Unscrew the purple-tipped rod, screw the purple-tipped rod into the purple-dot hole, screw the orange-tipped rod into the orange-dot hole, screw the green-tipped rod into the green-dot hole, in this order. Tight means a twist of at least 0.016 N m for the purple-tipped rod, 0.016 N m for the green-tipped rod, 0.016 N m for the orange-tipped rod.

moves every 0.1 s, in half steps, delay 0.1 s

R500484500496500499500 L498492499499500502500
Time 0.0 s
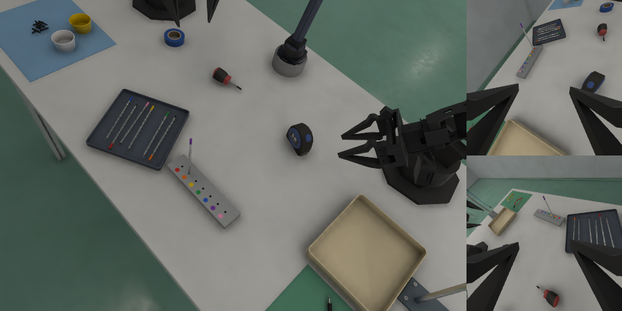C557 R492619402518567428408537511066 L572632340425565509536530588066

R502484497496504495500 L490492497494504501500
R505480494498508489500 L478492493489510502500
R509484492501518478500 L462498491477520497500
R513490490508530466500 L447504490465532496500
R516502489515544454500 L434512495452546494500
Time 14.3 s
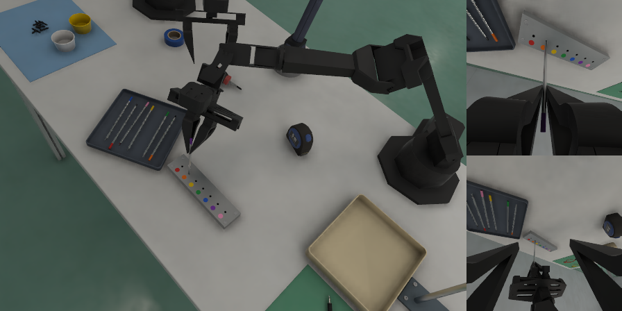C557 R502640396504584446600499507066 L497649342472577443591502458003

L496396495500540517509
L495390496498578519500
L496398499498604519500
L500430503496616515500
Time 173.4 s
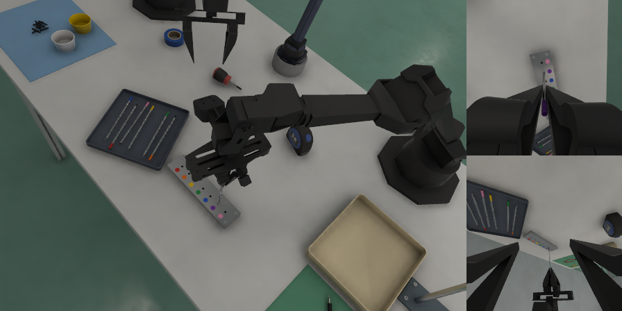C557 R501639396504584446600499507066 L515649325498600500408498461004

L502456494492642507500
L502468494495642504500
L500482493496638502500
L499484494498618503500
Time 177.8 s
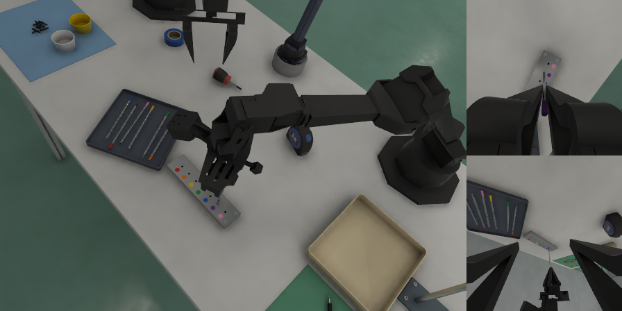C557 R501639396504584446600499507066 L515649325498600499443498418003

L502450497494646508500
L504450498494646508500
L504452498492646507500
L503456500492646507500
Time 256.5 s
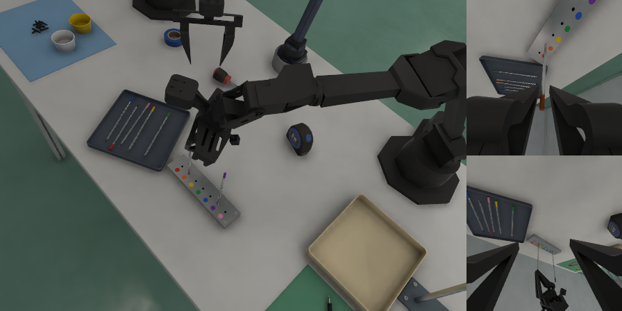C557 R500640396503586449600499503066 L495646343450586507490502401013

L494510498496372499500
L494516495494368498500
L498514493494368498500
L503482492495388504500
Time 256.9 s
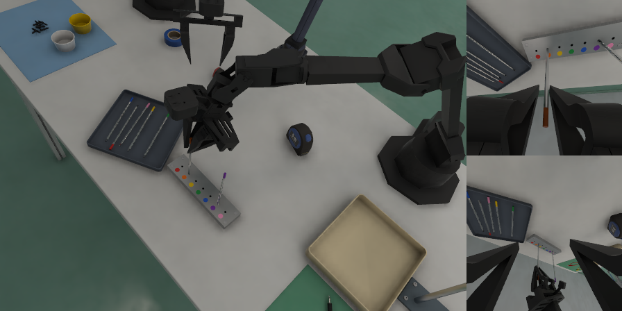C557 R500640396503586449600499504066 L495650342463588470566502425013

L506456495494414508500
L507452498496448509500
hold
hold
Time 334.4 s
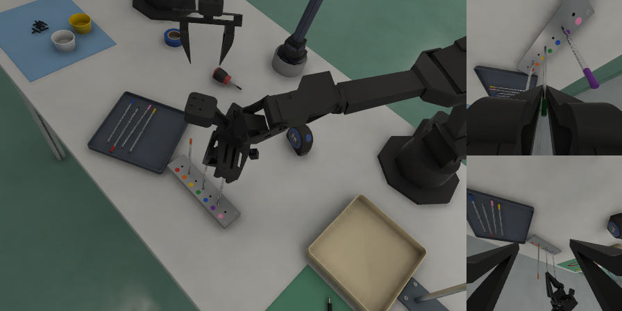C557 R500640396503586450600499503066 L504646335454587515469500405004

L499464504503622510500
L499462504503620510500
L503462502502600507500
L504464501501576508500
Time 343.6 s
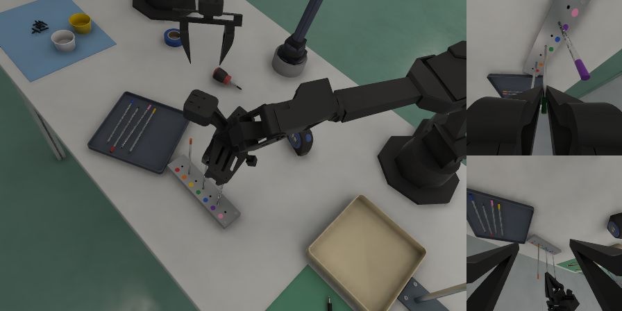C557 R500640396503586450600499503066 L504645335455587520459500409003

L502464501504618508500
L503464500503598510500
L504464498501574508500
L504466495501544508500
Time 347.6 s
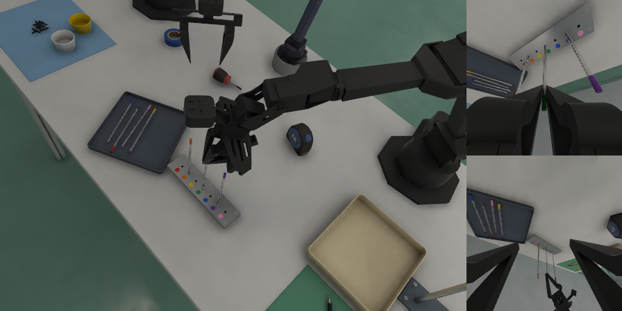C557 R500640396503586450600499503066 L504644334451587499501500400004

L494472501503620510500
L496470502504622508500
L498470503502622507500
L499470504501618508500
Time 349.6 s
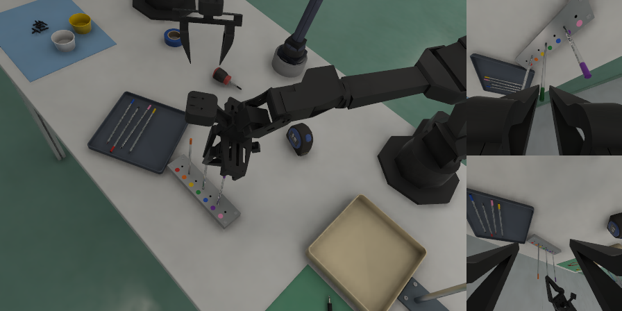C557 R500640396503586450600499503066 L504643333450587495514503401012

L496502492497386500500
L496510492495378496500
L497518490495372494500
L500504493492370497500
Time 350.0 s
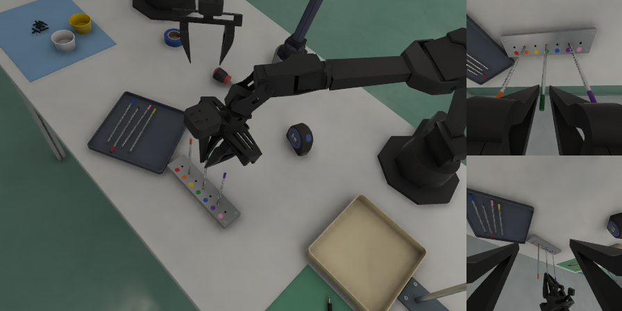C557 R500640396503586450600499503066 L504646332463588470567503425013

L504488495492376501500
L508468499494398505500
L509454502494424508500
L508454503497456508500
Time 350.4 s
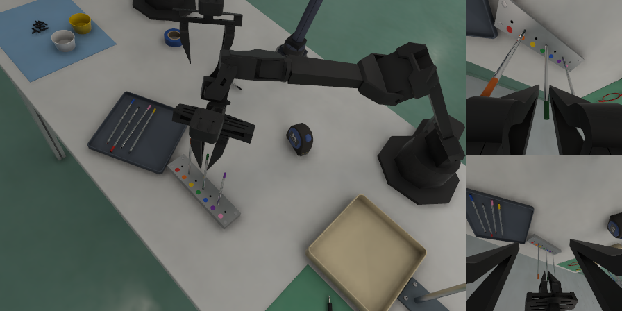C557 R500640396503586450600499503066 L505646331492587451599501485012

L503464502498478506500
hold
hold
L496464499498514509487
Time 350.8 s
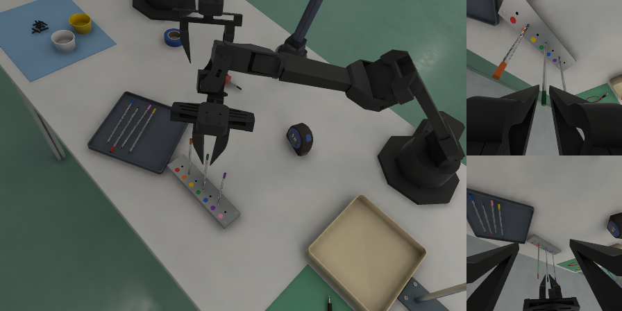C557 R500640396503586450600499503066 L506643332496587450600502494012

L494448498499536512500
L493440500499570512500
L493434502499596514500
L494434505498616516500
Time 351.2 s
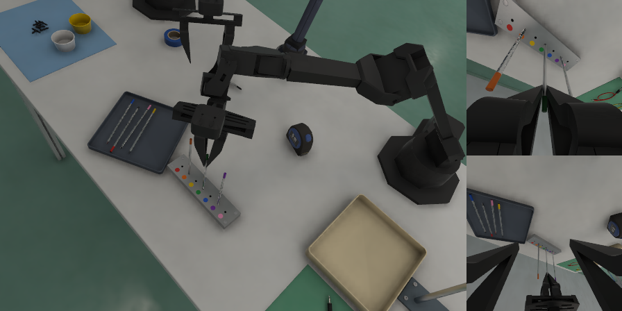C557 R500640396503586450600499503066 L505645332487587453596500472003

L495434506497624518500
L497434508497624518500
L498438506497622518500
L495450506498618513500
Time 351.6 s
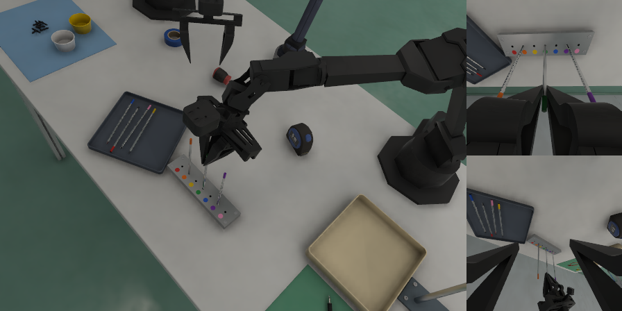C557 R500640396503586450600499503066 L504645333457587476549500413004

L494464505500616510500
L495466504501616508500
L495466504501618508500
L496466502502620507500
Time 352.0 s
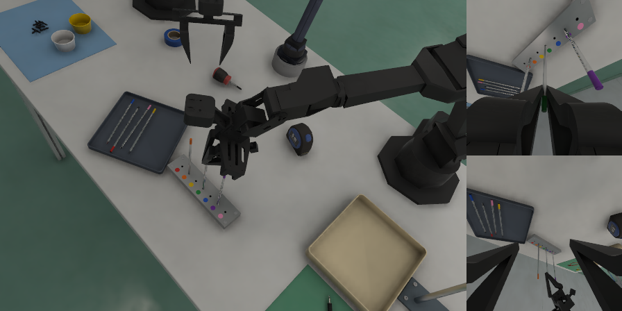C557 R500640396503586450600499503066 L504645334452587507484500401003

L498464503504622508500
L500464503504624508500
L502462501503618510500
L503462500503598510500
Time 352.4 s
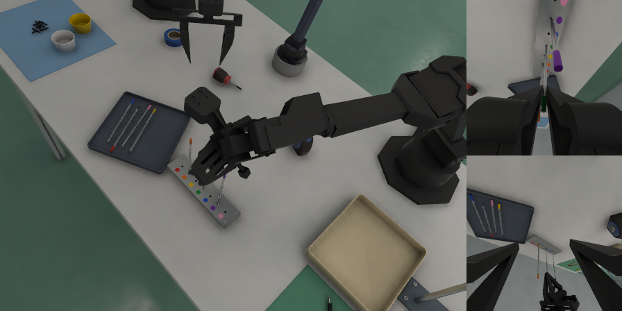C557 R500640396503586450600499503066 L505645336468587537425501434004

L503464500503574510500
L502464497501544508500
hold
hold
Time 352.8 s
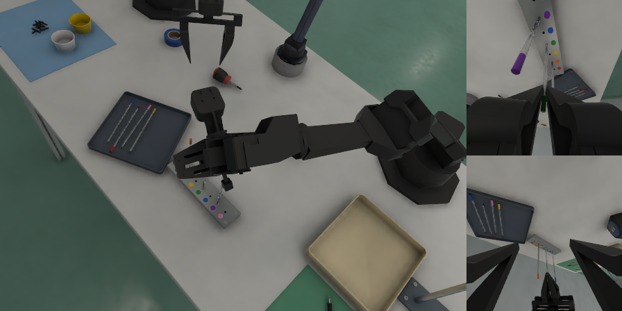C557 R500640396503586450600499503066 L505645336481586547408502460004

L500430497496490515510
L498400499496472519509
L497390498494442521500
L497392498494412521500
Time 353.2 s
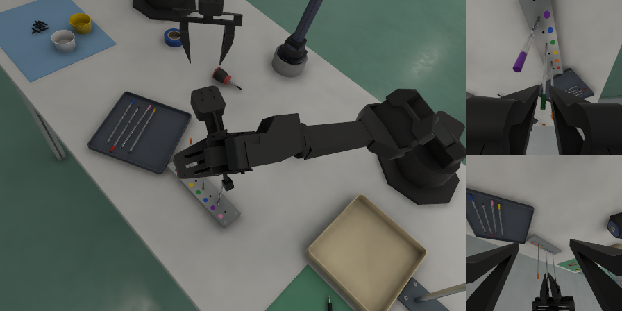C557 R500640396503586450600499503066 L505642336475586544413500451013

L498422496498388516500
L499450494503372512500
L502468494504368511500
L502474494503370510500
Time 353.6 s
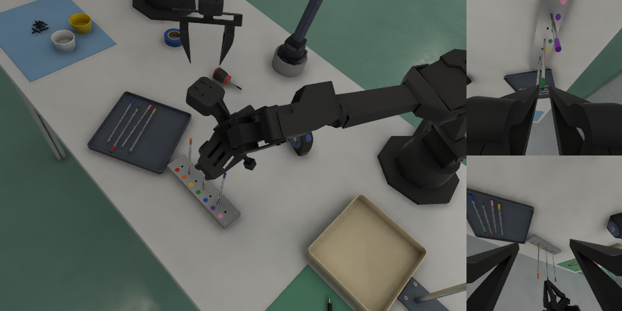C557 R500640396503586450600499503066 L504639334453586520463501407013

L502474497501380508500
L500476497501386508500
L497490498499388504500
L494502498497386500500
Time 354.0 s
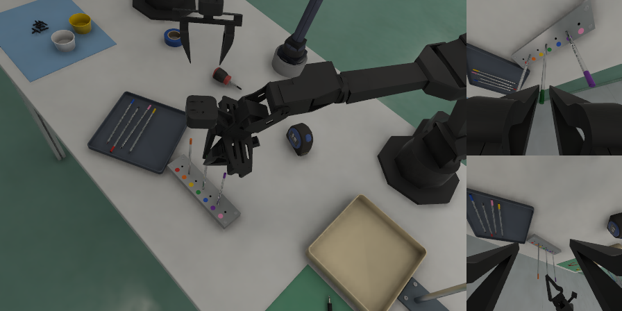C557 R500640396503586450600499503066 L504643333452587488530504405013

L495512496495378496500
L495520494494372495500
L499506492492370497500
L502488494492376501500
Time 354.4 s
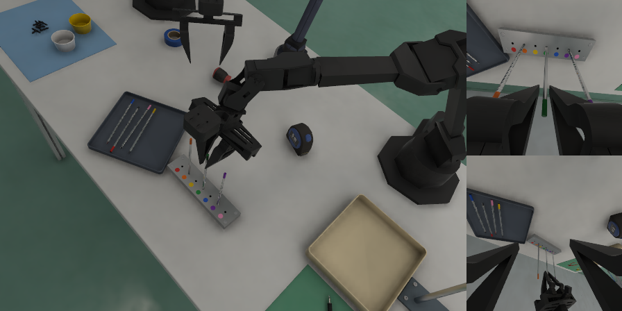C557 R500640396503586450600499503066 L504647332470588464579502439013

L507466498492398504500
L508454499494424508500
L507454500497456508500
hold
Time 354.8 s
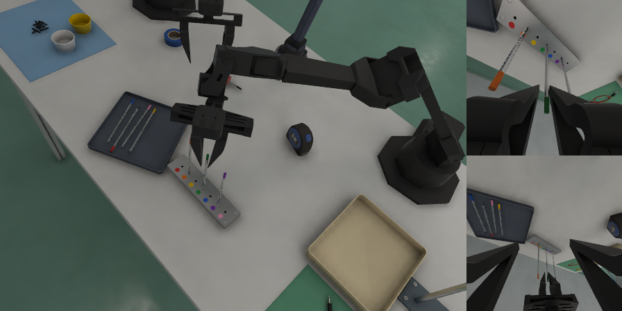C557 R500640396503586450600499503066 L506644332494587450600502491013

hold
hold
L497464500500514507487
L496450499499536512500
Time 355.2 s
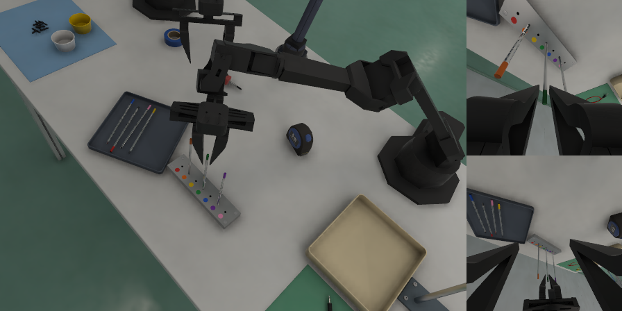C557 R500640396503586450600499503066 L506644332495587450600501493008

L496442499499570512500
L494436501499598514500
L493436502498616516500
L495438504497624518500
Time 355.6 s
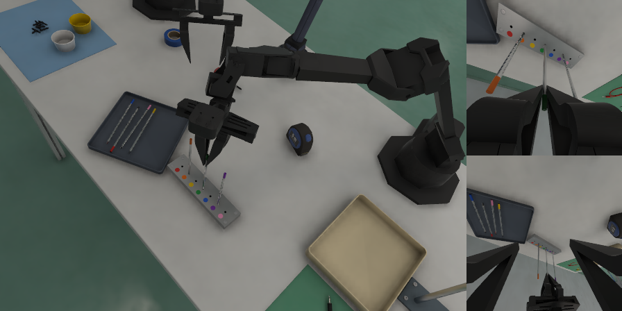C557 R500640396503586450600499503066 L505645332476588458587500450003

L495436504497624518500
L495440504495622516500
L494452501498618513500
L493464500499616512500
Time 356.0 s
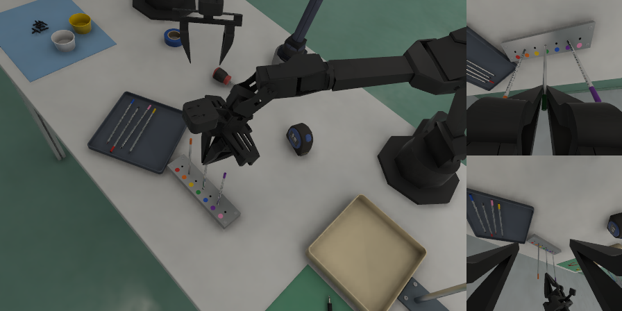C557 R500640396503586450600499503066 L504645333454587484533500406003

L493468500500616510500
L496468499501618508500
L494468501501620508500
L496466502501622508500
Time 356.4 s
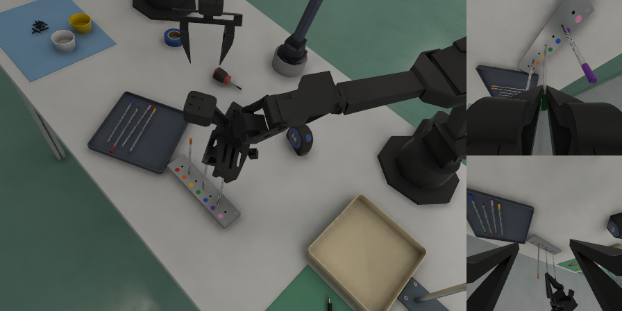C557 R500640396503586450600499503066 L504645334453587512475500403003

L499466502503622510500
L499464502503618510500
L503464500503598510500
L502466497503572510500
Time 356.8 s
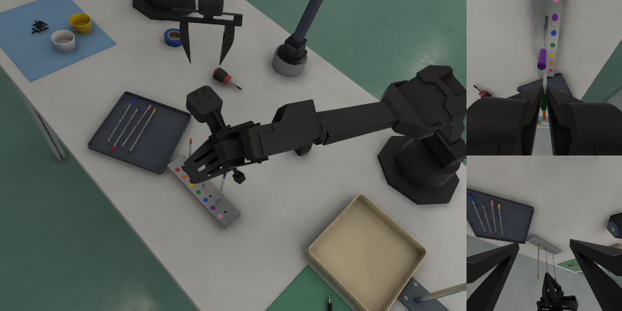C557 R500640396503586450600499503066 L505645336474587542416502445003

L501466496501544508500
hold
L499466494
hold
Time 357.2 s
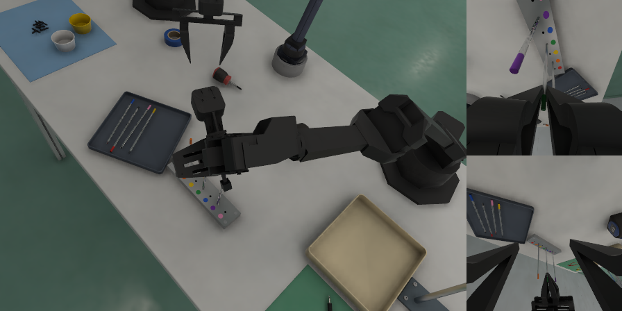C557 R500640396503586450600499503066 L505645336482586547407502462004

hold
L501432496496488515510
L502402497494472521509
L500390497494440521500
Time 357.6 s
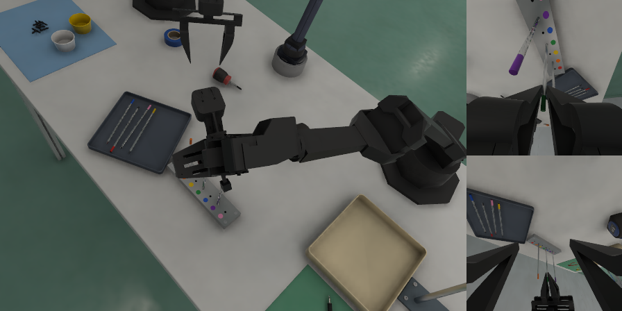C557 R500640396503586450600499503066 L505645336480586547409501458013

L498394499494412521500
L497424498499386514500
L498454496502372511500
L499470494504368511500
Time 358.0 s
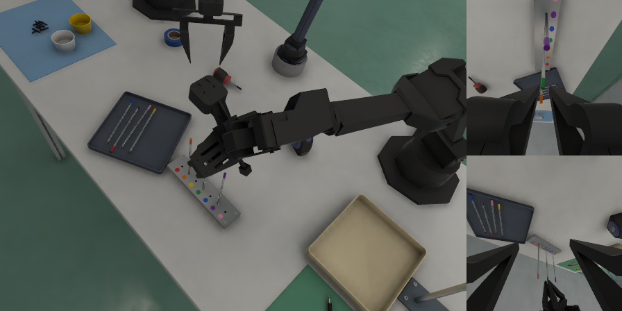C557 R500640396503586450600499503066 L504638335459586531438499422013

L499476494503372510500
L500476497503380510500
L498478499501386508500
L498490499498386506500
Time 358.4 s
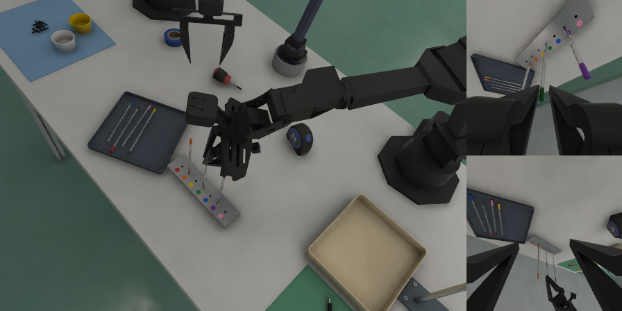C557 R500640396503586450600499503066 L504643333451587496514503401013

L497502498496384499500
L497510498495378496500
L496518495495374494500
L499506494492372497500
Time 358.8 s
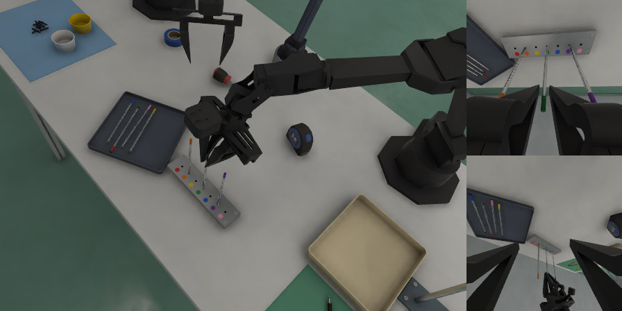C557 R500640396503586450600499503066 L504647333466588467573502432013

L505488494492376501500
L508466496492396504500
L510452497494424508500
L506452499497454508500
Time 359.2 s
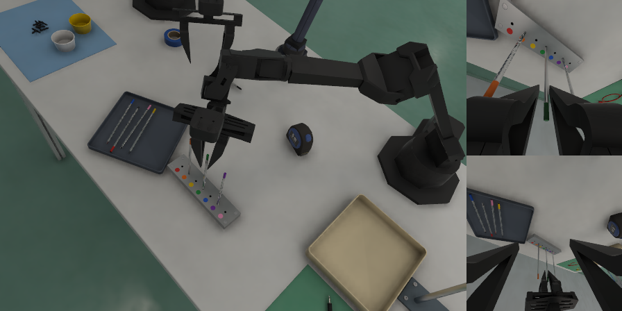C557 R500640396503586450600499503066 L505646332490587452598501481013

hold
hold
hold
L498464499498516509487
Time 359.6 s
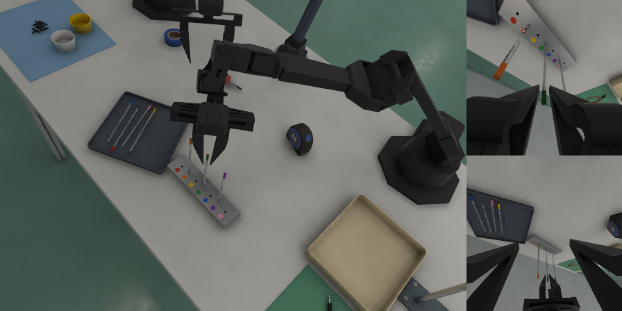C557 R500640396503586450600499503066 L506643332496587450600502495013

L497450498499538512500
L494438498498572513500
L494432501499598514500
L493432502496616515500
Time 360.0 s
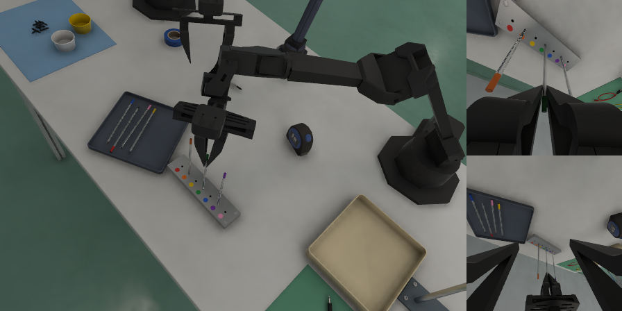C557 R500640396503586450600499503066 L505645332483587454594500465004

L495432504498624516500
L496432505497624518500
L496436505497622518500
L496450502496618515500
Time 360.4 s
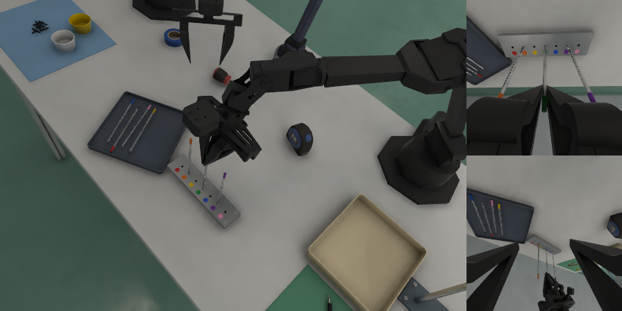C557 R500640396503586450600499503066 L504645333457587477549500413003

L496464502499616512500
L496466502500614510500
L497466500501616508500
L496466502502620507500
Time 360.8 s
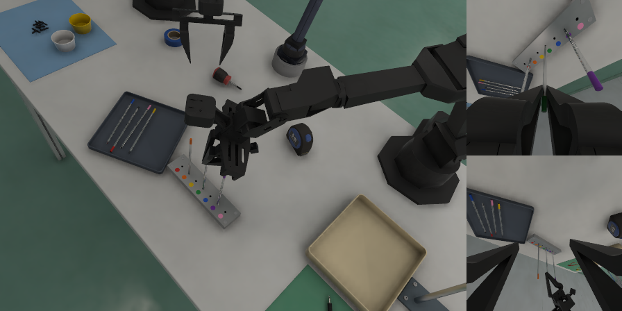C557 R500640396503586450600499503066 L504645334451587507484500401003

L499466502502622507500
L499464502504622508500
L500462500504618508500
L501462498503598510500
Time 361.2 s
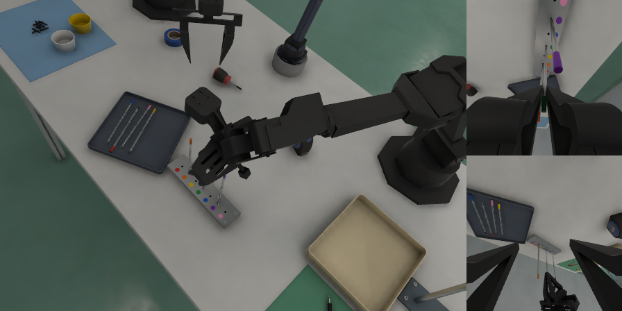C557 R500640396503586450600499503066 L505645336468587538425501434003

L504462498503574510500
L502464497500544510500
hold
hold
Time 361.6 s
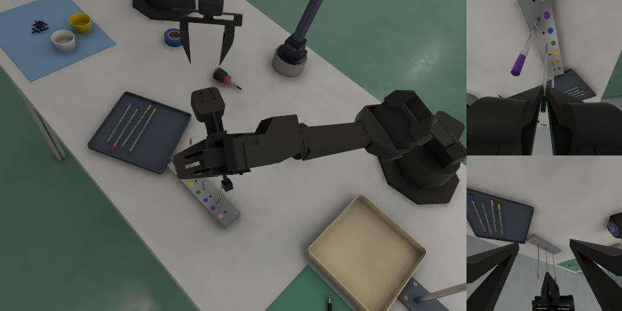C557 R500640396503586450600499503066 L505645336482586547408501461004

L500428497498490513510
L500396500496472519509
L499388502494442521500
L497390500494412521500
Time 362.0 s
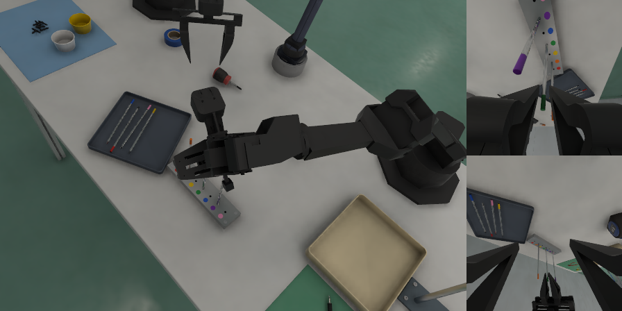C557 R500640396503586450600499503066 L505642335475586544413500451013

L498422499498388516500
L498452496503372512500
L499468494504368511500
L499476494503372510500
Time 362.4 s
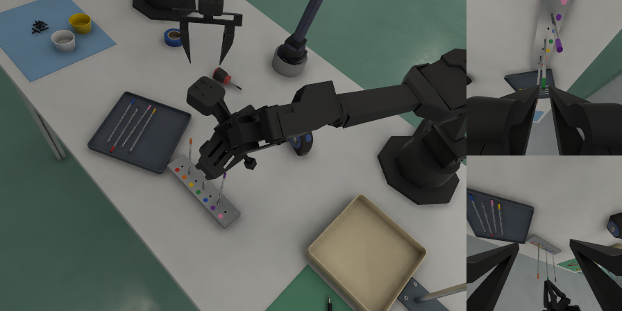C557 R500640396503586450600499503066 L504639334453586520462501407013

L500474497501378508500
L500476497500386507500
L497488498498386506500
L496502495496386502500
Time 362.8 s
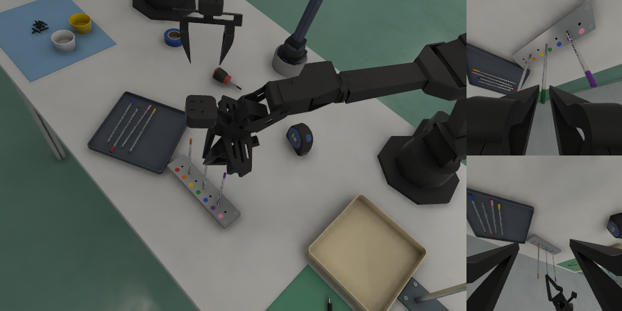C557 R500640396503586450600499503066 L504643333452587488530503405013

L496512495494380498500
L498520493495374494500
L500506493492370497500
L505488494493374500500
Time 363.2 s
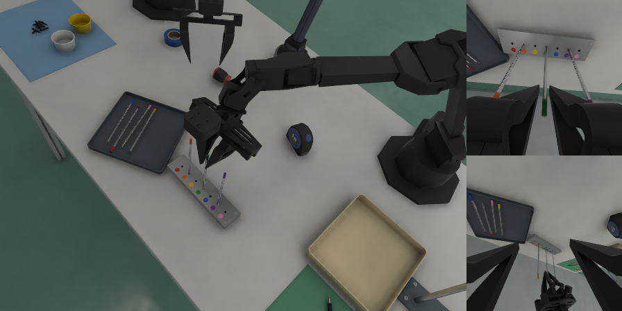C557 R500640396503586450600499503066 L504647332470588464579502438013

L505468496494396505500
L507454500496424509500
L506454502496456509500
hold
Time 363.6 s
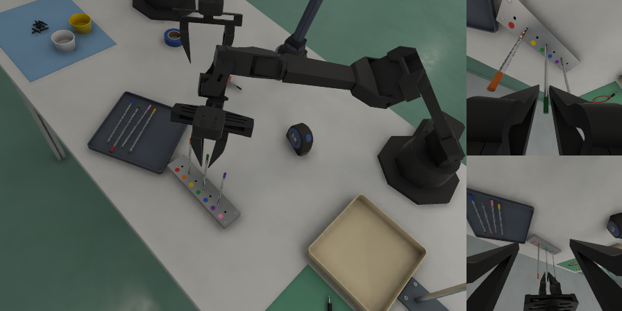C557 R500640396503586450600499503066 L506644332494587451600502491013

hold
hold
L498464496500514507487
L498448496500534510500
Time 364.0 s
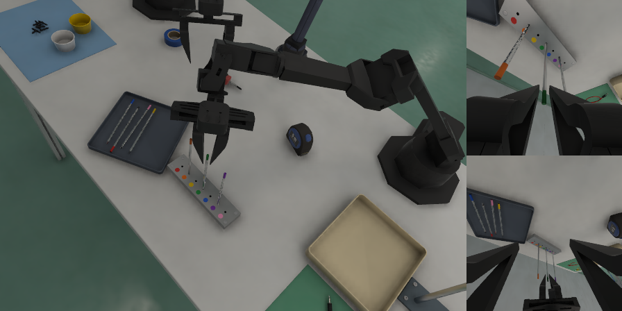C557 R500640396503586450600499503066 L506644332495586450600502493009

L495440496499568512500
L494430498499596514500
L493430500498616516500
L494430501497624518500
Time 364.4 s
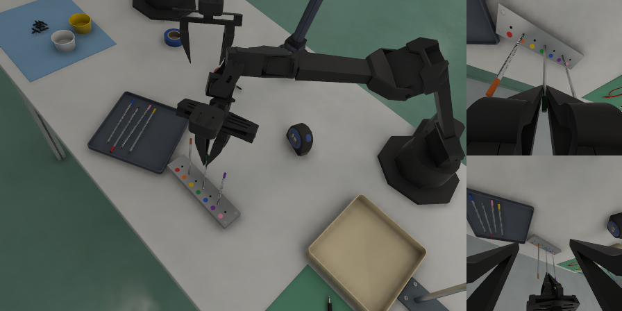C557 R500640396503586450600499503066 L505645332480587456591500458003

L494430501497624518500
L494434501497622518500
L492446501498620516500
L490460500500616513500
